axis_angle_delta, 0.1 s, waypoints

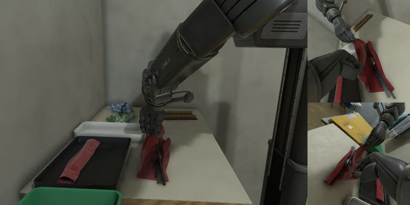R 382 -52 123, 0 -1 -100, 9 100 -1, 0, tips 14 39 102, 18 49 105, 3 46 104, -11 43 102, -24 45 92. L 378 127 125, 0 1 -100, -23 97 1, 0, tips 13 -42 101, 17 -47 105, 3 -46 104, -11 -42 102, -23 -44 92. Base. Camera 354 750 373, 5 -97 -24, -100 -6 2

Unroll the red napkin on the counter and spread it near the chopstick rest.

right position: 0.0 -0.1 2.5; rotation: 0.00 -0.01 1.00 1.2; thumb: 0.0 1.1 -0.5; index: -0.1 -1.0 -0.4; middle: 0.1 -0.3 -0.2; ring: 0.0 0.1 0.0; little: 0.0 0.0 0.0
left position: -0.1 0.0 2.4; thumb: 0.2 -0.8 -0.4; index: 0.0 0.8 -0.3; middle: 0.0 0.4 -0.2; ring: 0.0 -0.1 0.0; little: 0.0 0.0 0.0
base: 0.0 0.0 0.0
